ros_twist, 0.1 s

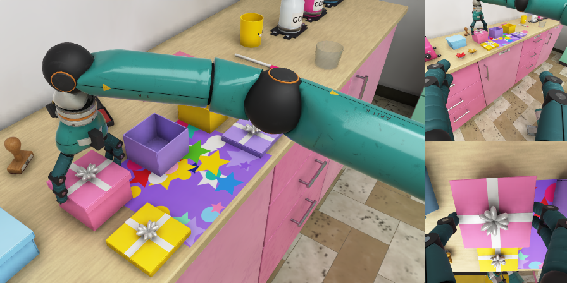R 629 -547 81, 9 -8 -99, -70 -71 -1, 103, tips 0 -62 146, 12 57 147, -12 57 147. L 428 102 223, 9 -96 -26, -100 -7 -7, 126, tips 0 75 145, 12 -74 147, -12 -74 147. Camera 482 -20 584, -12 -75 -65, -99 16 0

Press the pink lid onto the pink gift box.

right_twist: {linear: {x: 0.002, y: -0.003, z: 0.026}, angular: {x: 0.00, y: 0.00, z: 0.00}}
right_gripper: {position: 0.087}
right_thumb: {thumb_x: 0.000, thumb_y: 0.000, thumb_z: 0.000}
right_index: {index_x: 0.000, index_y: 0.000, index_z: 0.000}
right_middle: {middle_x: 0.000, middle_y: 0.000, middle_z: 0.000}
left_twist: {linear: {x: 0.000, y: 0.000, z: 0.000}, angular: {x: 0.00, y: 0.00, z: 0.00}}
left_gripper: {position: 0.126}
left_thumb: {thumb_x: 0.000, thumb_y: 0.000, thumb_z: 0.000}
left_index: {index_x: 0.000, index_y: 0.000, index_z: 0.000}
left_middle: {middle_x: 0.000, middle_y: 0.000, middle_z: 0.000}
